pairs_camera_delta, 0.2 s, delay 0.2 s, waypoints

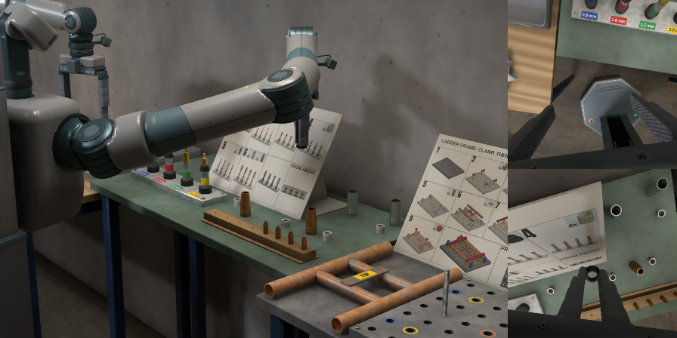R 124 -75 2161, 2 96 29, 27 27 -92, 21. L -467 -152 2306, 0 96 29, 83 16 -53, 128. Base. Camera 757, -1 -96 -29

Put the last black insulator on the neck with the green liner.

R: position x=-100 y=-14 z=+62 rotation rx=+0.2 ry=-0.3 rz=+0.5 grip=-4 | L: position x=+0 y=+0 z=+0 rotation rx=+0.0 ry=+0.0 rz=-0.1 | base forward=+0 left=+0 turn_left=+0.0
